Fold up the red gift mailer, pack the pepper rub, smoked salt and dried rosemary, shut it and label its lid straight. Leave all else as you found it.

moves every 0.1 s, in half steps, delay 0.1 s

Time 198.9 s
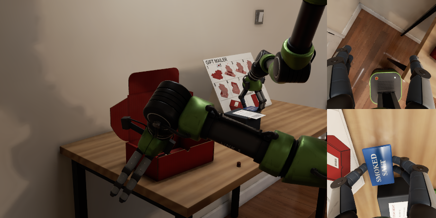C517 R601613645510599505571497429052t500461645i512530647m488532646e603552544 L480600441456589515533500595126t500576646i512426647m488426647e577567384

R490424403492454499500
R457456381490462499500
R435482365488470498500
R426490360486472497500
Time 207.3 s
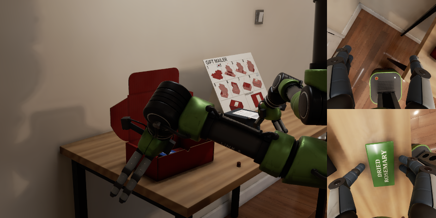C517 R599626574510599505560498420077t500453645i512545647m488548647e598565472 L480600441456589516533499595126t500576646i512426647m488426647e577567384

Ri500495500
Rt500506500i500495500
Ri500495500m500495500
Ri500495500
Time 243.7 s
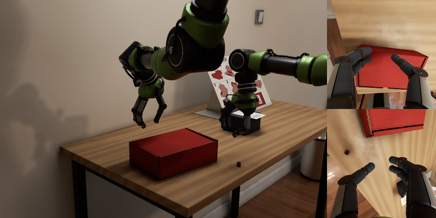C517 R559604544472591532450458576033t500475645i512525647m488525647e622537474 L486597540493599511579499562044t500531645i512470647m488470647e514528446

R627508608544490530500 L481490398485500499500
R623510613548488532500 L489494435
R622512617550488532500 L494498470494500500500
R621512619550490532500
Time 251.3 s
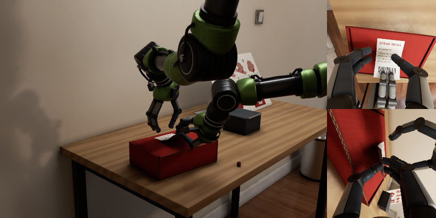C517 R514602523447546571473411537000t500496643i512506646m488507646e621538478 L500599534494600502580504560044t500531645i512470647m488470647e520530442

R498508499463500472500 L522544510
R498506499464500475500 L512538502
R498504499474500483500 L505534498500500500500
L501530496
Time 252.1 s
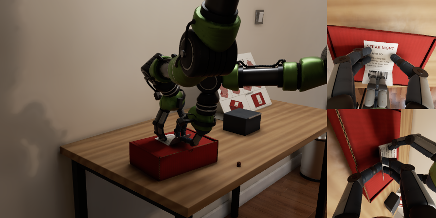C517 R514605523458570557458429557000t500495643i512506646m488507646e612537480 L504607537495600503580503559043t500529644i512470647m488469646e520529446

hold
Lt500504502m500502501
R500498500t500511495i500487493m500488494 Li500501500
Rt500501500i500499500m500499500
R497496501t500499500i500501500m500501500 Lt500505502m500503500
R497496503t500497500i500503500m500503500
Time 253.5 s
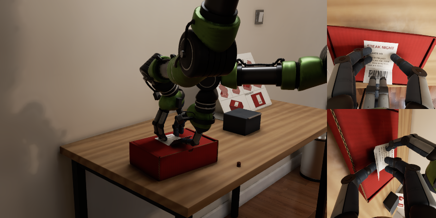C517 R513603523458570557458429557016t500481645i512515646m488514646e611537480 L504607537496600504580501559041t500529646i512470647m488472647e520529446

R511500487t500499501
R515500482t500501500 Lm500498500
R519498477t500503499 Lt500509501
R520498473t500504498
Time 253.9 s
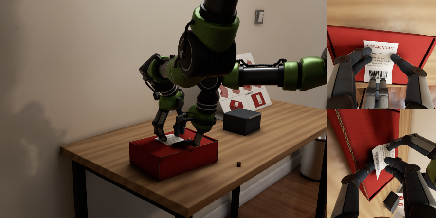C517 R514604522457570557458429556019t500479647i512515646m488514646e612537480 L504607537496600504581501559041t500529646i512470647m488471647e520529446

R523496470t500504498 Lm500498500
R524496468t500504498 Li500499500m500497500
R521496469t500504498 Li500499500
R517500476
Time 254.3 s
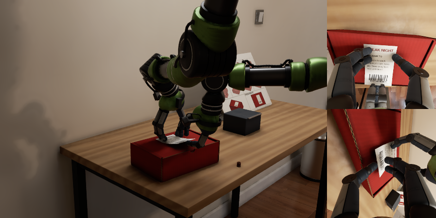C517 R517603518458570557458429556015t500483646i512515646m488514646e616538479 L504607537496600504581501559045t500533645i512471646m488471646e520529446

R512500485t500501500 Lt500505502
Lm500498501
hold
Lt500504502
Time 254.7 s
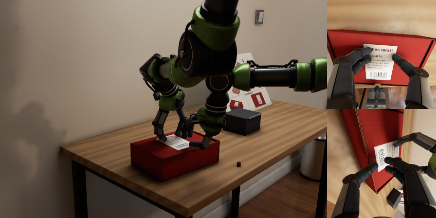C517 R519603515458570557458429557013t500484645i512515646m488514646e619538478 L504607537496600504580501559045t500532645i512470646m488470646e520529446

R500500500 Lm500498501
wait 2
Lt500504501
R499502502
Lt500503501
R497502501
hold
Lm500499501
hold
Lt500502501
R504500499t500495500i500505500m500505500 L500520494
R525492494t500487500i500513500m500513500 L500510494
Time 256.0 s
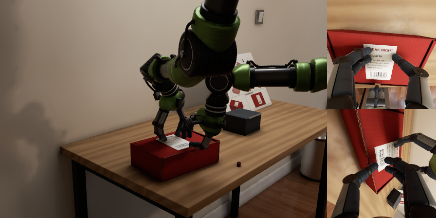C517 R519603515458570557458429557013t500484645i512515646m488514646e619538478 L504607537496600504580501559045t500532645i512470646m488470646e520529446

R552484491502498501500t500483500i500517500m500518500 L500498494
R580474501505498504500m500514500 L500488494t500501501m500499501
R603468515507498505500 L503478492t500500501m500499501
R617462528507498505500t500497500 L512478483m500501500
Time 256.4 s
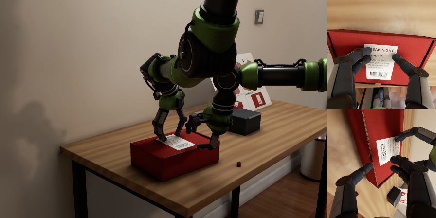C517 R525601514457570557458428556044t500469645i512530646m488530647e626537477 L504606536495600503580502560047t500534646i512470646m488469647e520529445

R622462534507498505500 L523484472499498502500t500498499m500501499
R622462534509498505500 L528494463499496502500t500498499
R613464533509500505500 L528498461500496500500
R581474522 L521506471
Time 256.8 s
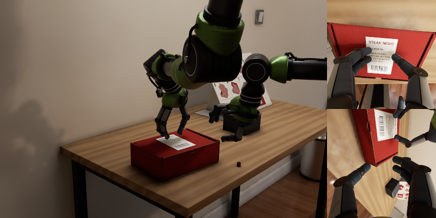C517 R545595520454567559459425553050t500466645i512533646m488533647e645533470 L506604533494600502580504560045t500532646i512470646m488470647e522532440

R544486513 L512516483
R516496503502500501500 L505526493
L501532498
L498524499
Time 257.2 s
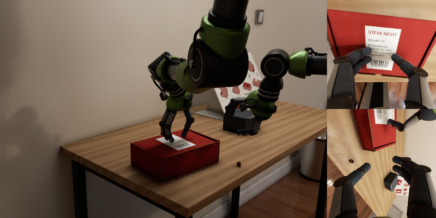C517 R555592523453564560461424551050t500466645i512533646m488533647e652530463 L509606529494600502579503561044t500531646i512470646m488470647e524533437

L499514497
R501500498 L498504495
L498494495t500502501
L499484496
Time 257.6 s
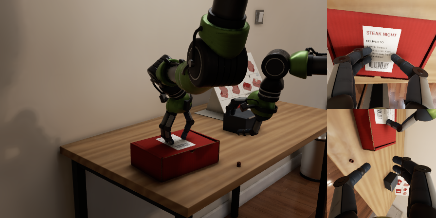C517 R555592523453564560461423551050t500466645i512533646m488533647e652530463 L509607530495600503579502561043t500530645i512470646m488470647e524533437

L502476494
L512478485
L521486471t500499500
L528494461
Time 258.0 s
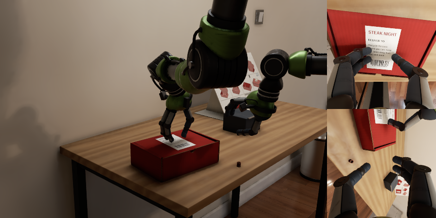C517 R555592523453564560460424551050t500466645i512533646m488533647e652530463 L509604529494600502579503561045t500532646i512470646m488470647e524533436

L531498460
L523506470
L512516483
L505526493
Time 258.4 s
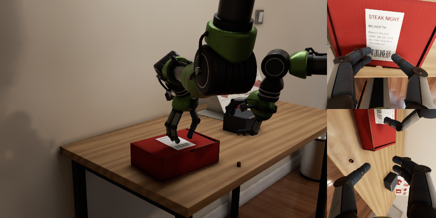C517 R555592523453564560460423551050t500466645i512533646m488533647e652530463 L514604523494600502579503561044t500531646i512470646m488470647e527535429

L501532496
L501524498
L499510496
L496484492502500505500
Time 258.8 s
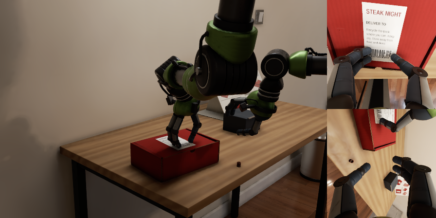C517 R555592523453564560460423551050t500466645i512533646m488533647e652530463 L515607523495600503579503561042t500530645i512470646m488470647e527535429

L492454487506500506500t500502501
L475430474511500510500
L456420457516500510500
L432430434517500512500
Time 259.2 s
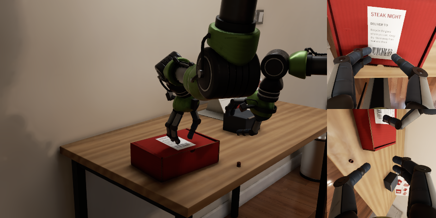C517 R555592523453564560460424551050t500466645i512533646m488533647e652530463 L513602522492600506579503561044t500531646i512470646m488470647e528536425

L412442418519500513500
L400450410519500513500
L396454409519500513500
L395454408519500513500
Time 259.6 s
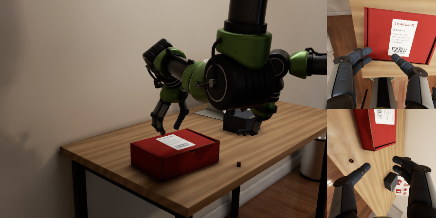C517 R555592523453564560460423551050t500466645i512533646m488533647e652530463 L500591510486598516579501561044t500532646i512470646m488470647e531538412

L401458414517500512500
L429470437512500508500
hold
L488494487
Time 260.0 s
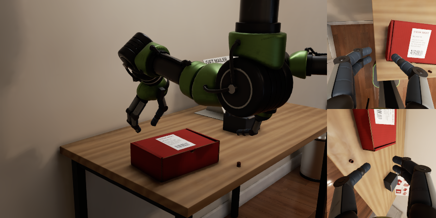C517 R555592523453564560460423551050t500466645i512533646m488533647e652530463 L484584497480594526579500561044t500532646i512470646m488470647e536538405

L497498497
hold
hold
hold
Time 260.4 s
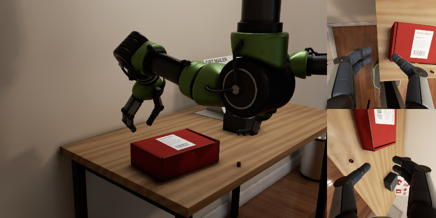C517 R555592523453564560460423551050t500466645i512533646m488533647e652530463 L482584495479594527579500561044t500532646i512470646m488470647e536537405

hold
hold
R503498499
hold
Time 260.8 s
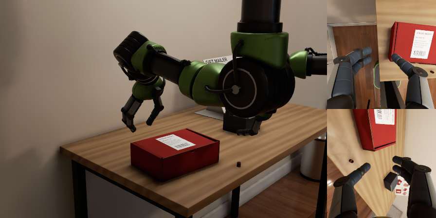C517 R555592523453564560460423551050t500466645i512533646m488533647e652530463 L482584495479594527579500561044t500532646i512470646m488470647e536537405

hold
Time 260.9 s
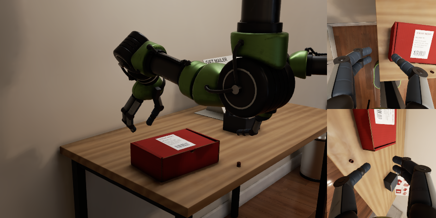C517 R555592523453564560460423551050t500466645i512533646m488533647e652530463 L482584495479594527579500561044t500532646i512470646m488470647e536537405

hold
hold
hold
hold
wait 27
done
